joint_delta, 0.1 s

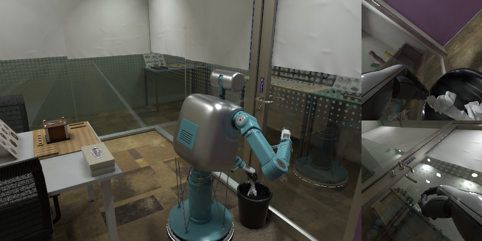R joints -11 59 7 134 24 1 29, 503 -233 832, 68 45 -58, 48 32 82, 0, tips 33 78 94, 29 110 121, 6 40 64. L joints 33 0 -36 42 -81 21 62, 505 -3 391, 32 -18 -93, -38 87 -30, 0, tips 11 -46 124, 21 -46 124, 3 -52 128. Torso joints 122. Base. Camera -866 -1213 1517, 48 81 -34, 86 -52 -2

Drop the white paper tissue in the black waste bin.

Rt500501500i499499501m500500500 L500500499501499499501502t504515503i501483504m500487501 B500500500
